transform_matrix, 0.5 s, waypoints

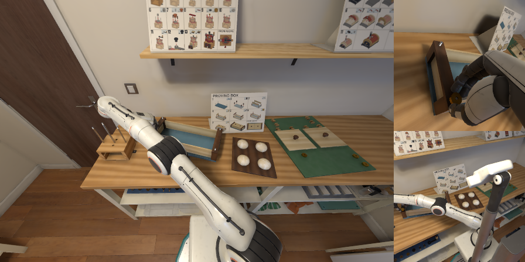R 637 472 1011, 1 0 -100, 58 -82 0, 24, tips 19 43 177, 34 88 178, 8 88 178, -15 61 80, -31 59 72. Base. Head 0 44. Camera 24 159 1614, 72 0 -70, 0 -100 0
matrix: 0.817 0.576 0.005 0.637 0.576 -0.817 0.002 0.472 0.006 0.001 -1.000 1.011; gripper: 0.024; thumb: 0.019 0.043 0.177; index: 0.034 0.088 0.178; middle: 0.008 0.088 0.178; ring: -0.015 0.061 0.080; little: -0.031 0.059 0.072
base: 0.000 0.000 0.000
head: 0.001 0.767

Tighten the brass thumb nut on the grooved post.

matrix: 0.466 0.885 0.000 0.637 0.885 -0.466 -0.004 0.472 -0.004 0.002 -1.000 1.018; gripper: 0.031; thumb: 0.020 0.040 0.177; index: 0.034 0.092 0.178; middle: 0.008 0.092 0.178; ring: -0.014 0.058 0.089; little: -0.031 0.056 0.080
